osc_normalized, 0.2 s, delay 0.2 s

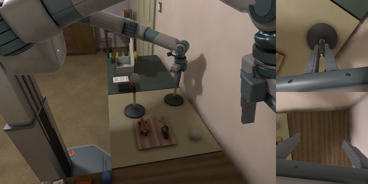R 601 -576 1231, 27 -10 -96, -24 -97 3, 128. L 742 114 902, 0 0 -100, 80 61 0, 15. Base. Camera 320 -722 1494, 16 80 -58, 98 -20 0

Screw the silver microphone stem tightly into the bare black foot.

[0.000, 0.000, 0.000, 0.000, 0.000, 0.000, -1.00, -0.001, -0.006, 0.000, 0.000, 0.001, -0.585, 1.00, 0.000, 0.000, 0.000]
